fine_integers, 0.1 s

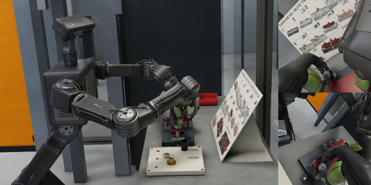R 489 -117 89, 1 0 -100, -40 92 0, 19, tips 15 29 124, 24 64 125, 5 63 125, -10 42 56, -22 41 51. L 538 7 90, 1 0 -100, -100 -8 -1, 19, tips 16 -29 124, 24 -64 125, 6 -64 125, -10 -42 56, -22 -41 51. Base. Camera 525 -1689 703, -12 95 -28, 99 10 -7
48926,-11685,8911,-6373,30671,39,1901,1536,2943,12400,2424,6434,12549,550,6256,12465,-982,4180,5649,-2207,4127,5124,53764,663,8957,-22995,21277,-76,1937,1570,-2943,12364,2383,-6411,12539,589,-6351,12457,-1003,-4194,5611,-2185,-4141,5080,0,0,0

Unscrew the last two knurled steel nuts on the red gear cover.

48907,-11752,8775,-2017,31273,55,2430,1526,2735,12390,2411,6609,12546,550,6524,12452,-990,4139,5699,-2136,4141,5075,53812,714,8934,-19816,24387,24,2254,1557,-2885,12387,2389,-6708,12536,593,-6679,12463,-1041,-4249,5611,-2144,-4142,5077,-9,-7,0
